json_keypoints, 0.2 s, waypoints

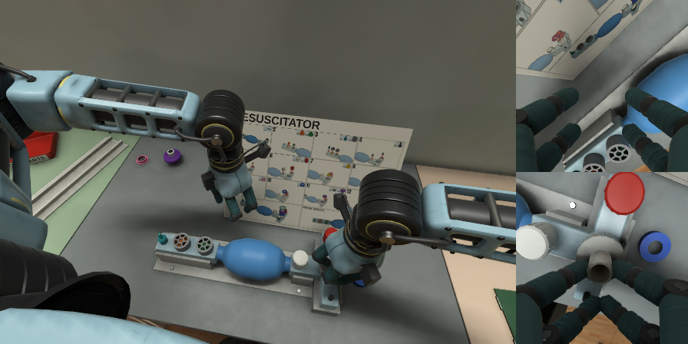R 326 -40 111, 0 1 -100, 55 -83 0, 15, tips 18 -17 130, 19 14 130, -19 4 131, -19 -7 131. L 361 201 131, 0 0 -100, -50 -86 0, 38, tips 18 27 131, 19 -27 131, -19 -27 131, -19 27 131. Base. Camera 123 33 583, 58 27 -77, 42 -91 0
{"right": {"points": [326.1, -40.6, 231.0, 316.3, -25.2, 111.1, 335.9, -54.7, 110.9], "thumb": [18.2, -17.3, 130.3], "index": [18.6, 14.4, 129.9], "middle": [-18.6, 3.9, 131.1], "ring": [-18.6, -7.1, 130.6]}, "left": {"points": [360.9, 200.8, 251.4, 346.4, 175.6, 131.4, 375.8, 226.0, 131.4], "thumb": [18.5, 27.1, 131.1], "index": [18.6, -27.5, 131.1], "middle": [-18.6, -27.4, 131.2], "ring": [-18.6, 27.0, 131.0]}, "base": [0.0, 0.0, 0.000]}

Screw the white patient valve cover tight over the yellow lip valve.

{"right": {"points": [321.0, -29.3, 229.6, 321.9, -18.6, 109.6, 320.6, -39.2, 109.6], "thumb": [18.3, -11.2, 128.3], "index": [18.6, 3.4, 124.9], "middle": [-18.6, -9.1, 124.1], "ring": [-18.6, 5.0, 124.6]}, "left": {"points": [361.1, 200.5, 251.3, 346.5, 175.4, 131.2, 376.0, 225.9, 131.4], "thumb": [18.4, 26.9, 131.0], "index": [18.6, -27.7, 131.1], "middle": [-18.6, -27.1, 131.6], "ring": [-18.6, 27.4, 131.0]}}
